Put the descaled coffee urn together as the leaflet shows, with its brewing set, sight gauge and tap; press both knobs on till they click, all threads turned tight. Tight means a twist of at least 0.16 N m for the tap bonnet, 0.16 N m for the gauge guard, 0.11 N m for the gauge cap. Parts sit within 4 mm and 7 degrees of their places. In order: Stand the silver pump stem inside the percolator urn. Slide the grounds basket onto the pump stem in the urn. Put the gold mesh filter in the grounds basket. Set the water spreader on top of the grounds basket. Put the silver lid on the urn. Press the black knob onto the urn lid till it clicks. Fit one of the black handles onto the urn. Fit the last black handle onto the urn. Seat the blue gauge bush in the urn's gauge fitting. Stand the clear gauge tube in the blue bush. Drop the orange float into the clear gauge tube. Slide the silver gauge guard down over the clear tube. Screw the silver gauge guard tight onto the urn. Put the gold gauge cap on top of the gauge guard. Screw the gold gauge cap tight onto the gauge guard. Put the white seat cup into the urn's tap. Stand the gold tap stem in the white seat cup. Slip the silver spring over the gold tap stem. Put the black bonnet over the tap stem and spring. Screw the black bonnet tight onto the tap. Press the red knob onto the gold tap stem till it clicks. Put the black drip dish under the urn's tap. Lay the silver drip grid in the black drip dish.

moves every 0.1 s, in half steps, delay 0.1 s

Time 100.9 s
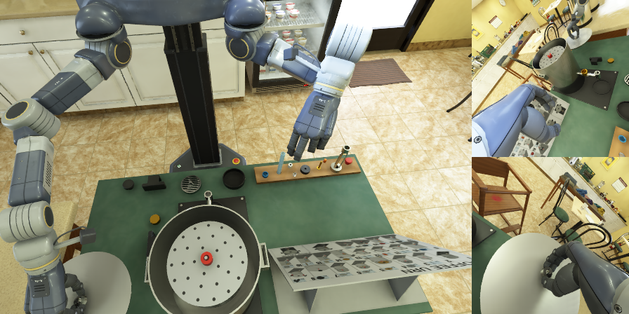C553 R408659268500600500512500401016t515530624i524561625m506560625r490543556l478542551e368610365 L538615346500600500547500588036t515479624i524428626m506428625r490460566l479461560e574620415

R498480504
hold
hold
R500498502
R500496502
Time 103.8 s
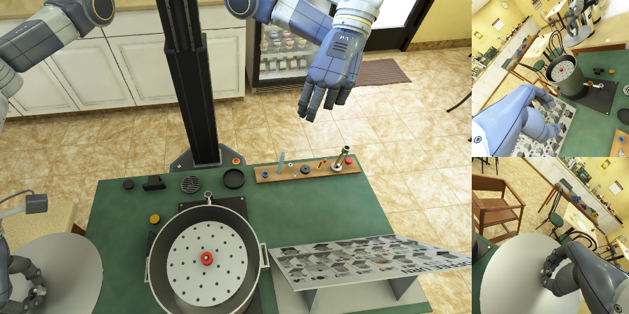C553 R408623268500600500512500401016t515530624i524561625m507560625r490543556l478542551e368576365 L538583346500600500547500588036t515479624i524428626m506428625r490460566l479461560e574587415

R519470508t503520494
R535462510
R549458513
R569456517e530472485
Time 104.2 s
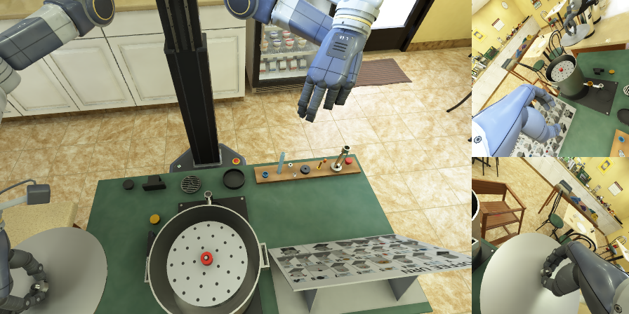C553 R415616270500600500512500401016t516530624i525561625m507560625r490543556l478542551e370572363 L538583345500600500547500588036t515479624i524428626m506428625r490460566l479461560e574587415

R580458521e538472482
R592462522e551476477
R598468522e559478478
R602476523e564482481
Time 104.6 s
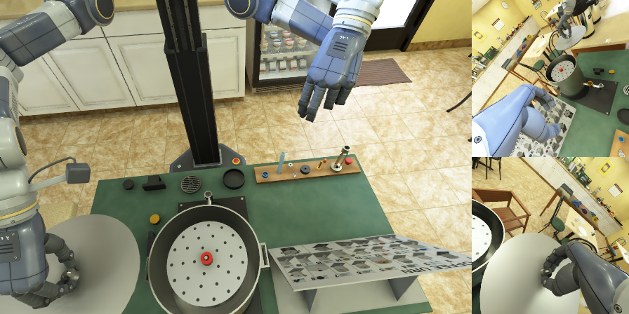C553 R435608274500600500512500401016t516530624i525561625m507560625r490543556l478542551e379567359 L538583346500600500547500588036t515479624i524428626m506428625r490460566l479461560e574587415

R602482523e570484481
R602490525e574490484
R600494525e576494488
R598504524e581498491
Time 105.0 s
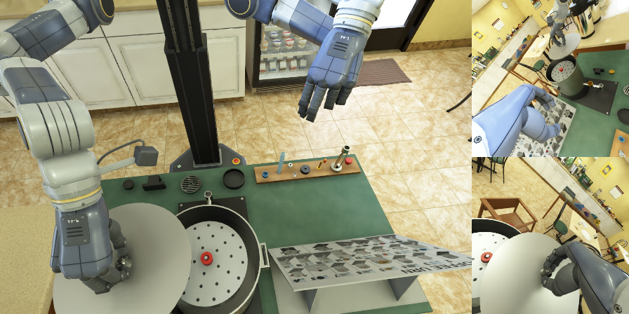C553 R458606279500600500512500401016t516530624i525561625m507560625r490543556l478542551e394564356 L539583346500600500547500588036t515479624i524428626m506428625r490460566l479461560e574587415

R596508522e585500495
R586512521e581504499
R574512520e572506502
R557514516e558506504
